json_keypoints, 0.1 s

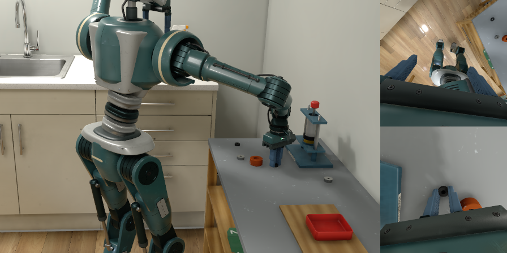R 394 -393 834, 0 -1 -100, -98 17 0, 20. L 259 126 1270, 0 0 -100, 0 -100 0, 110. Base. Camera -1093 -1340 1626, 68 64 -36, 69 -72 4
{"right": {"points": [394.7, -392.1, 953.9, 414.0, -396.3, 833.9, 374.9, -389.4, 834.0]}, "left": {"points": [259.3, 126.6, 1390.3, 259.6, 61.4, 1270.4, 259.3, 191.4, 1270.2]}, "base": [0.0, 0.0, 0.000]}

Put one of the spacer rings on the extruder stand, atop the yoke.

{"right": {"points": [394.6, -392.0, 953.9, 404.5, -394.5, 833.9, 384.4, -391.0, 833.9]}}
